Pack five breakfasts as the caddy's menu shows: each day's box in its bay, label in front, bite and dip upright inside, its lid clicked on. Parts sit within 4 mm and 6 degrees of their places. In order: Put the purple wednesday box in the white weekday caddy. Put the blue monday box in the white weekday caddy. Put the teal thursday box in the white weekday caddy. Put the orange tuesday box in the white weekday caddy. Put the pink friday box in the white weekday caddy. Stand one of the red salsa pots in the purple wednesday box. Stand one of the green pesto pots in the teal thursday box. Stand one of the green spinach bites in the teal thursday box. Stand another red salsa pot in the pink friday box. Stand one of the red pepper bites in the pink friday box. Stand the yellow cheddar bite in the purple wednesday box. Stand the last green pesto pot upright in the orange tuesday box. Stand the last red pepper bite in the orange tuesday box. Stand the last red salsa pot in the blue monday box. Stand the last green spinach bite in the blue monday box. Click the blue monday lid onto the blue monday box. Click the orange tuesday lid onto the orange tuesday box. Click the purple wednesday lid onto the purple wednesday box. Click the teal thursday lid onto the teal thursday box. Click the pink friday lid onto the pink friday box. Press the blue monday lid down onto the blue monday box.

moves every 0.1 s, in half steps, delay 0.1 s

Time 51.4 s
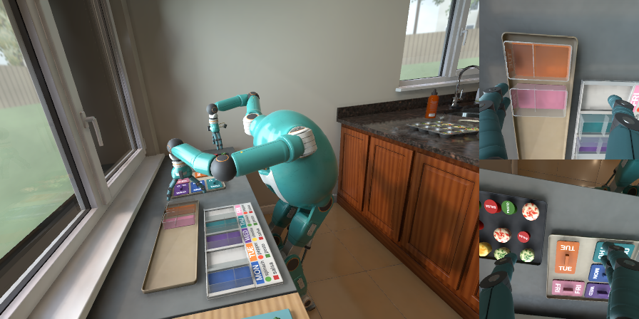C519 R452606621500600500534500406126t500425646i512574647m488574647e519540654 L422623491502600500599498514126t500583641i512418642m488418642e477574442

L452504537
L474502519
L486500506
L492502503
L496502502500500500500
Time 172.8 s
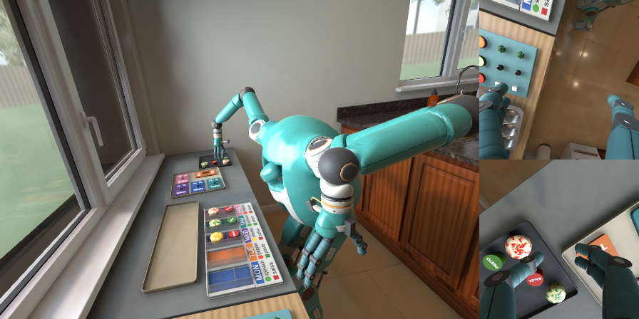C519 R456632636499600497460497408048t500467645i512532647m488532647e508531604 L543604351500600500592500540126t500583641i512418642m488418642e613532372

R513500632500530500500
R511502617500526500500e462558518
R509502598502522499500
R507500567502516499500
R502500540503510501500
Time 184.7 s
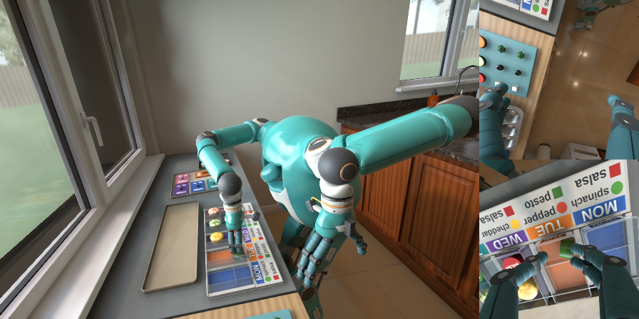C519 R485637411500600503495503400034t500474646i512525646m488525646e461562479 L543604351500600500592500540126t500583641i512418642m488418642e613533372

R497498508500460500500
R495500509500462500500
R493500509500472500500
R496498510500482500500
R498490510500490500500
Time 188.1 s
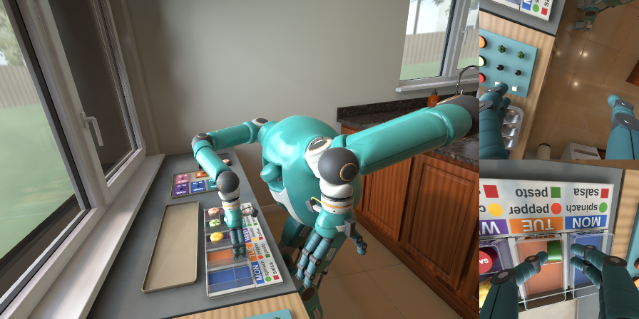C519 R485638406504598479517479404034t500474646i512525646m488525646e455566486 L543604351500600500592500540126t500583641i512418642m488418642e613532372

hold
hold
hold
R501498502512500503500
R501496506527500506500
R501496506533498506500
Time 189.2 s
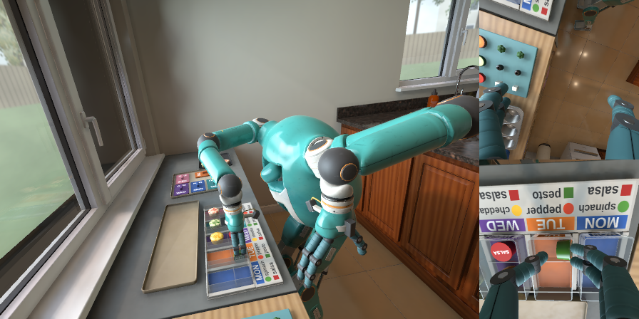C519 R485637409500600503518503402034t500474646i512525646m488525646e462562477 L543604352500600500592499540126t500583641i512418642m488418642e613533372

R497498512
R497498512
R497498514
R498498516
R497500514
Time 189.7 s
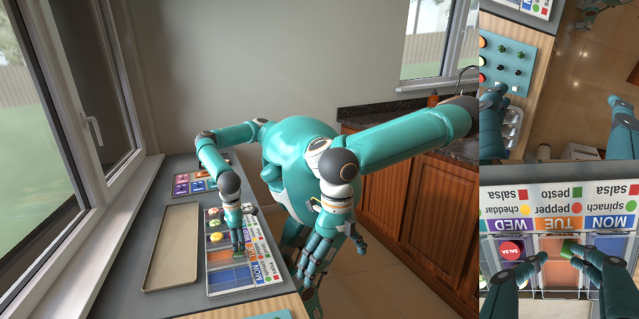C519 R484636413500600503518503402034t500474646i512525646m488525646e459562481 L543604351500600500592500540126t500583641i512418642m488418642e613533372

R497502514
R497502514
R497500512
R499492507
R500482504
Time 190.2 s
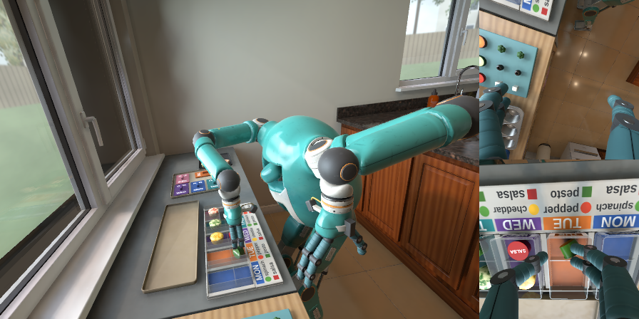C519 R483636417500600503518503402034t500474646i512525646m488525646e457561483 L543604351500600500592500540126t500583641i512418642m488418642e613533372

R501478502501500502500
R500482500
R500490500
R500496500
R500498500
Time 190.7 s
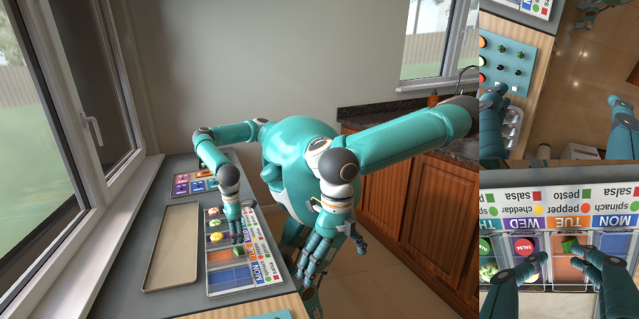C519 R483632417499600503518504402034t500474646i512525646m488525646e457559484 L544604351500600500592500540126t500583641i512418642m488418642e613533372

hold
hold
R501502497502514499500
R500502496504532498500
R501502493504546498500
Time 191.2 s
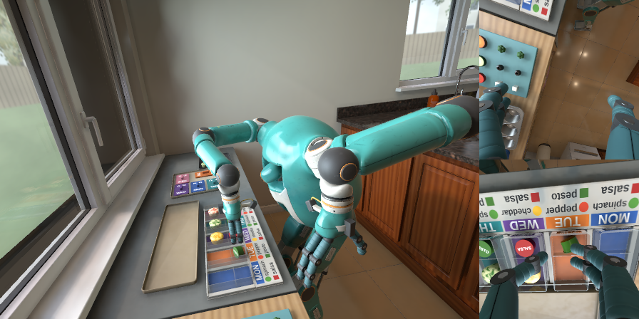C519 R483632417500600505506505400034t500474646i512525646m488525646e457559483 L543604352500600500592500540126t500583641i512418642m488418642e613533372

R501502493502556499500e506498493
R501504493503560501500
R501504493504562500500
R501506493504562498500e506498493
R501504493502560499500
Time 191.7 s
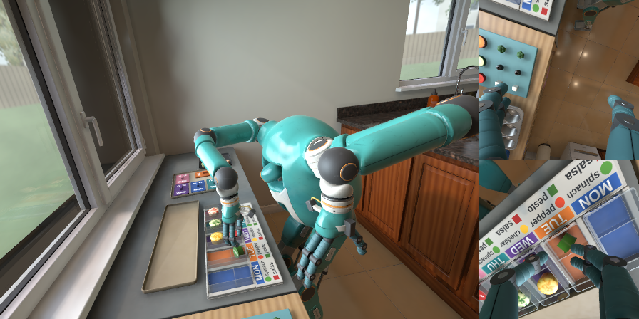C519 R484633415504600506452507412034t500474646i512525646m488525646e459559481 L544604351500600500592500540126t500583641i512418642m488418642e613532372

R501502491500560500500
R501504493500560500500
R501504493500560500500
R501504493500560500500
R501506493500558500500e502492499
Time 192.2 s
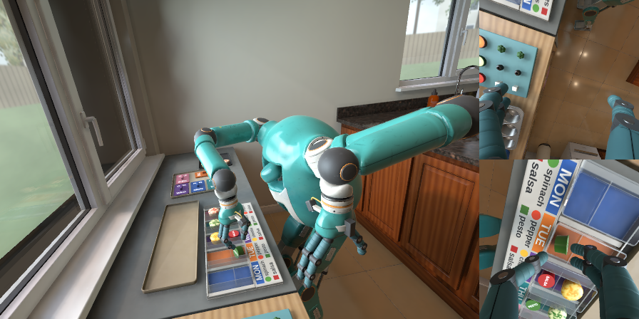C519 R484634413506600503412507452034t500474646i512525646m488525646e459559481 L543604351500600500592500540126t500583641i512418642m488418642e613532372

R500510496500554500500
R500512496500534500500
R499516498500512500500
R500516500
R500514500500500500500
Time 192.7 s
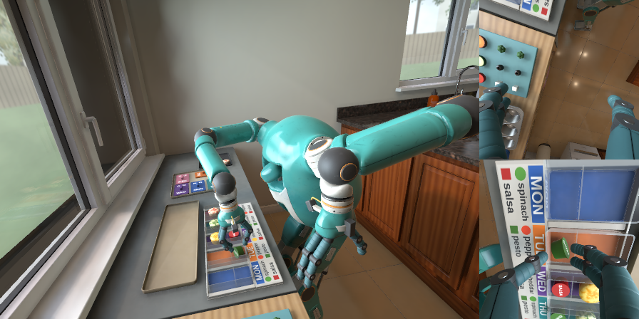C519 R484638412507600501403507477034t500474646i512525646m488525646e459560480 L543604351500600500592500540126t500583641i512418642m488418642e613532372

R500508500
hold
hold
R500504500
R500506500
hold
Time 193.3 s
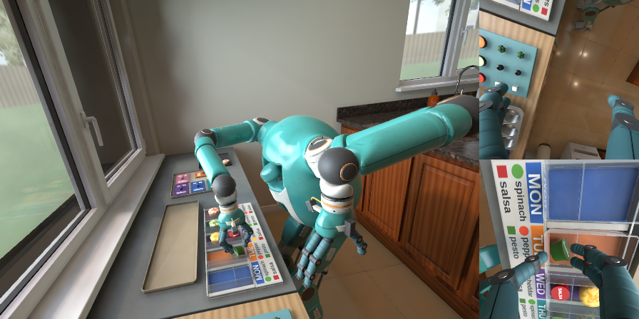C519 R484639412507600501403507477034t500474645i512525646m488525646e459561480 L543604351500600500592500540126t500583641i512418642m488418642e613532372

R500504500t500499500
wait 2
R497500499
R496496500
R491498499
R487500501
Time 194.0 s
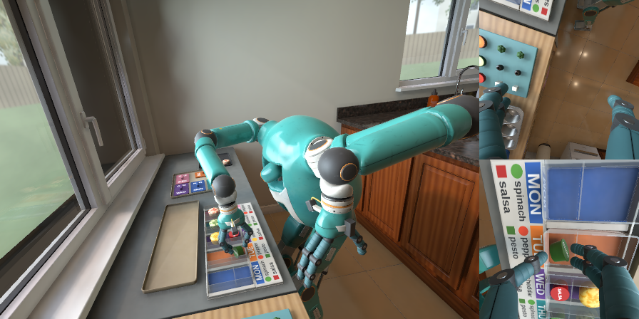C519 R483639412507600501403507477035t500473645i512525646m488525646e459561481 L543604351500600500592500540126t500583641i512418642m488418642e613532372

R487502499
R487504499t500501500
R487504499
R486504497t500505499
R490504498
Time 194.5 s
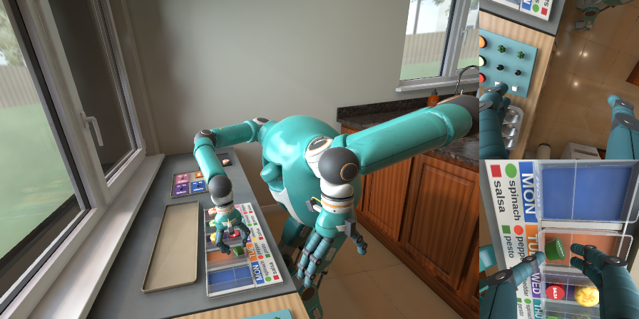C519 R481639411508600501403508477040t500468646i512525646m488525646e459561481 L544604352500600500592500540126t500583641i512418642m488418642e613532372

R496502500t500509498
Rt500511498
R496502500t500511498
Rt500512498
R495502498t500512498
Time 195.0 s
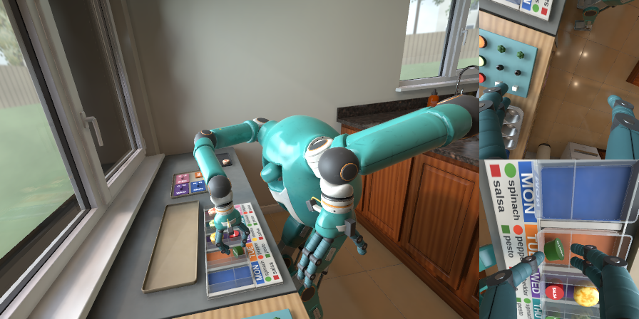C519 R481639412508600501403508477039t500469646i512525646m488525646e459561481 L544604352500600500592500540126t500583641i512418642m488418642e613532372

Rt500513498
hold
Rt500513497
Rt500514497
hold
Rt500514496
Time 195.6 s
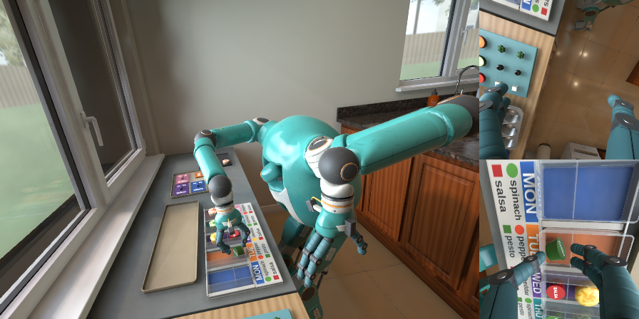C519 R482639412508600501403508477036t500472646i512525646m488525646e459561481 L544604352500600500592500540126t500583641i512418642m488418642e613532372

Rt500513496
R493502499t500513496
R498502501t500512496
R503500501
R504500500t500510497
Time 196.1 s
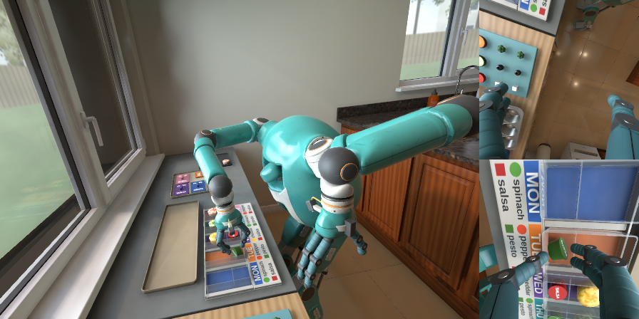C519 R482639412508600501403508477032t500476645i512525646m488525646e459561481 L544604352500600500592500540126t500583641i512418642m488418642e613532372

R503494501t500508498
R500488500t500505498
R493486499t500502499
R486490497t500501500
R481494497t500499500
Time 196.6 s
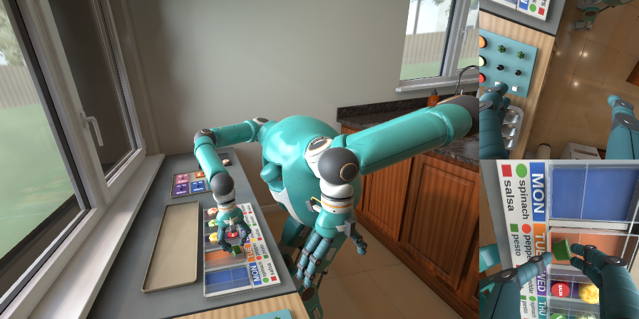C519 R482637412507600501403507477027t500481644i512525646m488525646e459560481 L544604351500600500592500540126t500583641i512418642m488418642e613532372

R481498497t500499500
R486502497
R490502498t500501500
hold
R496500500
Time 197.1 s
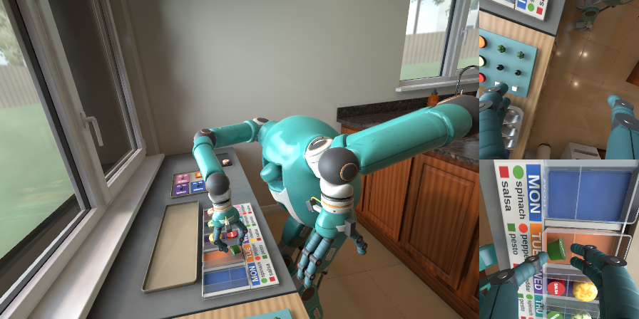C519 R479636411507600501403507477034t500474645i512525646m488525646e458560481 L544604351500600500592500540126t500583641i512418642m488418642e613532372

hold
hold
hold
hold
hold
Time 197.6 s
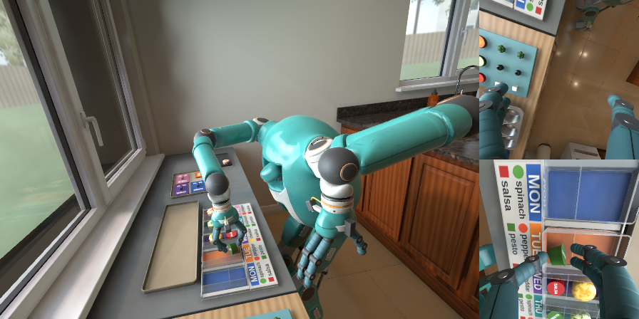C519 R479636411507600501403507477034t500474646i512525646m488525646e458560482 L544604351500600500592500540126t500583641i512418642m488418642e613532372

hold
hold
E510501
E533504
Rt500501499 E566508
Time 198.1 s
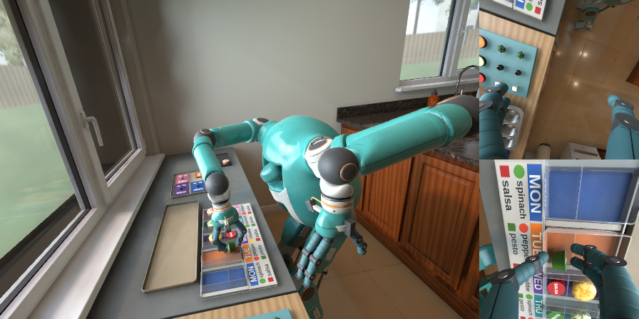C519 R479636411507600501403507477033t500475645i512525646m488525646e458560482 L543604351500600500592500540126t500583641i512418642m488418642e613532372

E598511
E622514
Rt500499500 E633515
Rt500498501 E630514
E611512
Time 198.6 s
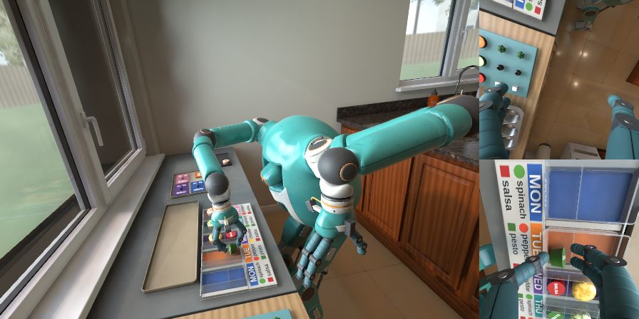C519 R479636411507600501403507477033t500475645i512525646m488525646e458560482 L543604351500600500592500540126t500583641i512418642m488418642e613532372

E580509
hold
hold
hold
hold
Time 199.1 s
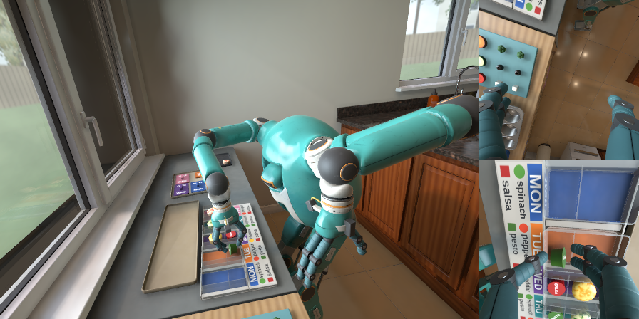C519 R479636411507600501403507477034t500474645i512525646m488525646e458560482 L543604351500600500592500540126t500583641i512418642m488418642e613532372

hold
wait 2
R492500505501498503500e500490500
R487498511499494506500
R482498515499492506500
R482498515499492506500
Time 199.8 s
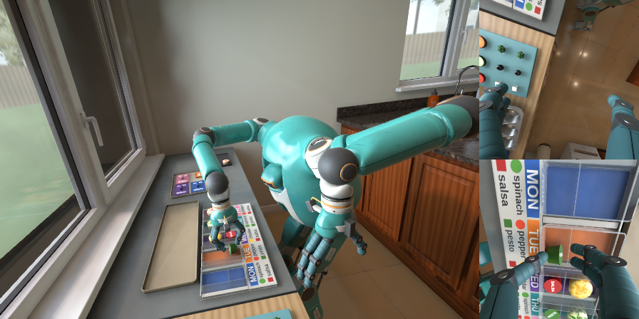C519 R476636413504600501404504473034t500474645i512525646m488525646e457558483 L543604351500600500592500540126t500583641i512418642m488418642e613533372

R487504511499494506500
R494508506499496506500
R498512503
R500512500
hold
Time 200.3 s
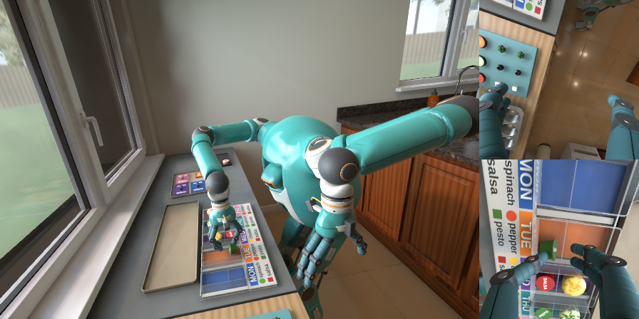C519 R475638415500600500405500470034t500474645i512525646m488525646e456558484 L544604352500600500592500540126t500583641i512418642m488418642e613533372

hold
hold
R497504501
R496502500
R493502500
R491502499
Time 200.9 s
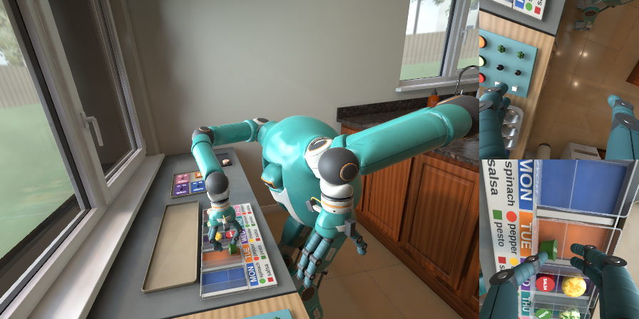C519 R474638414500600500405500470034t500474645i512525646m488525646e456558484 L544604352500600500592500540126t500583641i512418642m488418642e613533372

R491502499
R492502498
R492502498
R494502499
hold
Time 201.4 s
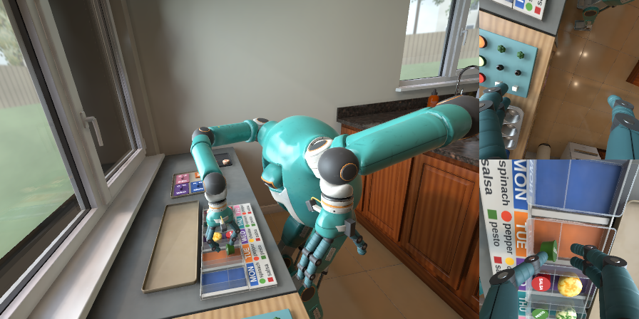C519 R472638414500600500405500470035t500473646i512525646m488525646e456559484 L543604351500600500592500540126t500583641i512418642m488418642e613533372

hold
R500498500
R502492501
R506492501
R511496502
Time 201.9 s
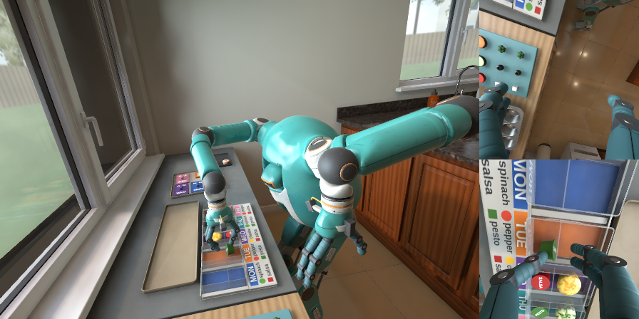C519 R472637414500600500405500470034t500474646i512525646m488525646e456558485 L543604351500600500592500540126t500583641i512418642m488418642e613533372

R513498501
R515500502
R512500503
R511500502
R506500501
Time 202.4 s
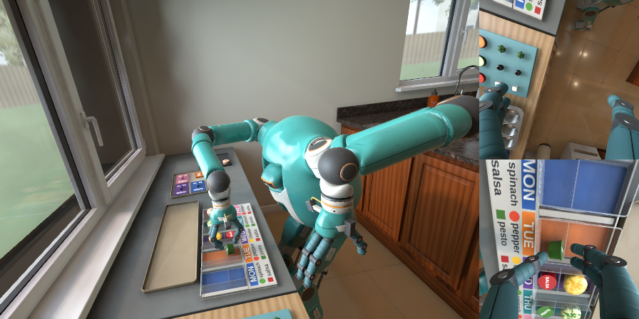C519 R476636415500600500405500470034t500474646i512525646m488525646e457558484 L543604351500600500592500540126t500583641i512418642m488418642e613533372

hold
R500500500
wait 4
R502504501501500498500t500502500i500499500m500499500
R502508504500500496500t500505499i500497500m500497500
R502510504501500494500t500501500i500499500m500499500
R501510503501500494500t500504499i500497500m500497500
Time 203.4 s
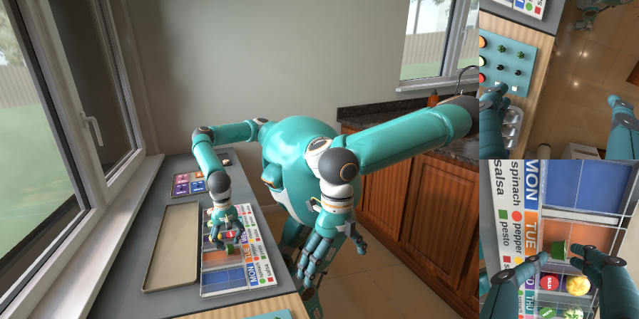C519 R477638415502600501405502470030t500477645i512524646m488523646e456559485 L543604351500600500592500540126t500583641i512418642m488418642e613533372

R500512500501500494500t500499500i500499500m500500501
R500512500501502494500
R502512501502500497500m500501500
R500510500
hold
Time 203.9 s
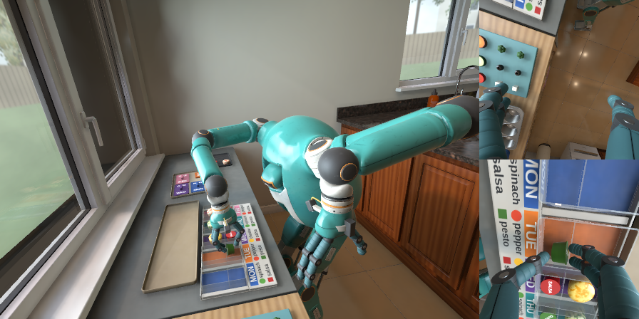C519 R477641416506600502405507470030t500476645i512523646m488523647e456562484 L543604351500600500592500540126t500583641i512418642m488418642e613533372

hold
hold
Rt500504500i500496500m500495500
hold
Ri500496500m500495500
Rt500504500i500496500m500496500
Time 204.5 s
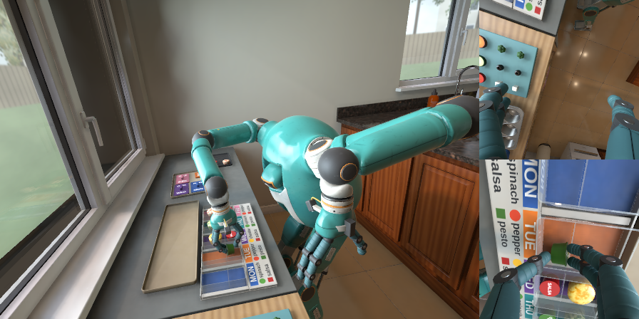C519 R477641416506600502405507470023t500479645i512519646m488519647e456562484 L543604351500600500592500540126t500583641i512418642m488418642e613533372

Rt500502500i500499500m500498500
Rt500503499i500498499m500497499
hold
Rt500505499i500496499m500496499
hold
Rt500504499
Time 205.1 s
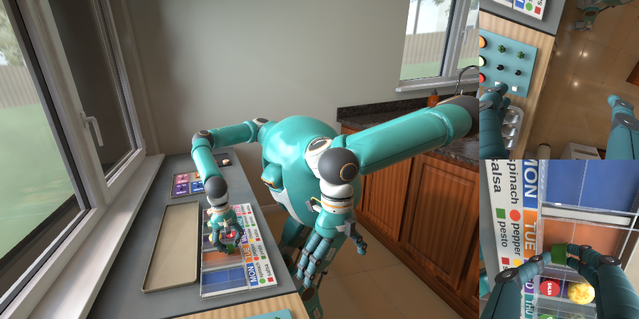C519 R477641416506600502405507470020t500481645i512518646m488518647e456562484 L543604351500600500592500540126t500583641i512418642m488418642e613533372

hold
R500494500e502492497
R500484500e502484501
R500464500e500476504
R500440500e500468504
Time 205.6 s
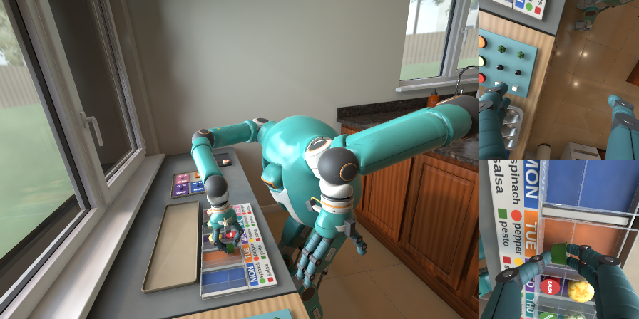C519 R477638416506600502405507470020t500481645i512518646m488518647e456559485 L543604351500600500592500540126t500583641i512418642m488418642e613532372

R495430516501498498500e490462520
R487434546500494500500e476456548
R477456577500488500500e462462575
R469480603500484500500e455474594
R468500616501482498500e455488606
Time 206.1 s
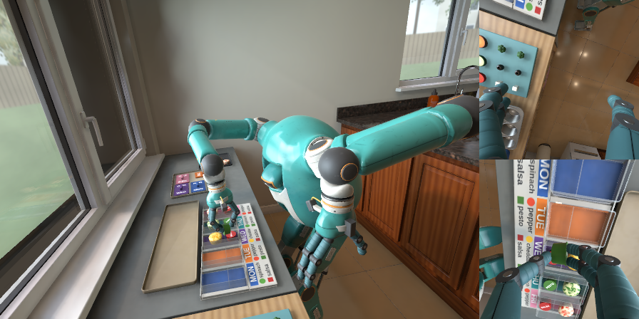C519 R473623428506600502407507464020t500481645i512518646m488518647e449549500 L544604351500600500592500540126t500583641i512418642m488418642e613533372

R466504619500482500500e463494608
R466508619502482501500e471494615
R466508619503482499500e481496614
R466506619501482498500e490500618
R466506619500482500500e500500626
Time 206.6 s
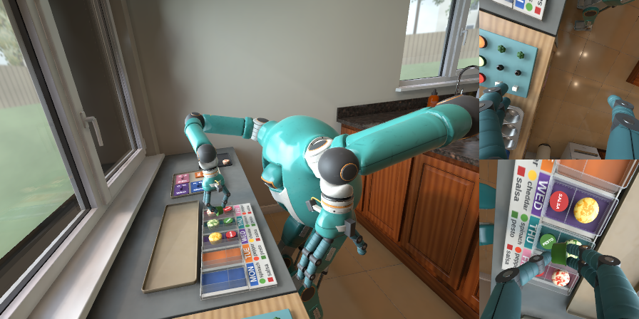C519 R464625461506600503414507449020t500481645i512518646m488518647e442548533 L543604351500600500592500540126t500583641i512418642m488418642e613533372

R466506619502482501500e510498623
R466508619503480499500e521500620
R466508619502480501500e532500622
R466506619500482500500e546500618
R467508618500482500500e554504612
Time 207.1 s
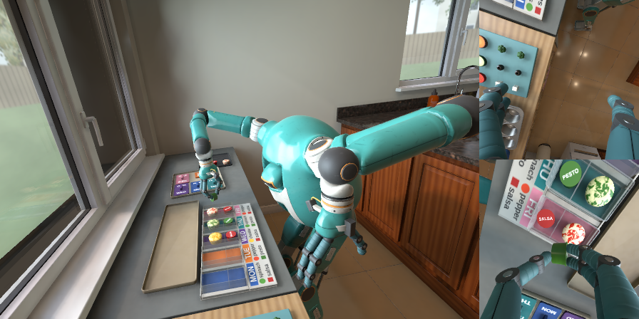C519 R455627494505600504425507434020t500481645i512518646m488518647e449548567 L543604351500600500592500540126t500583641i512418642m488418642e613533372

R467510613502482501500e560504603
R472522597502486501500e553506578
R479540571500490500500e537508548
R487544541500492500500
R494532518
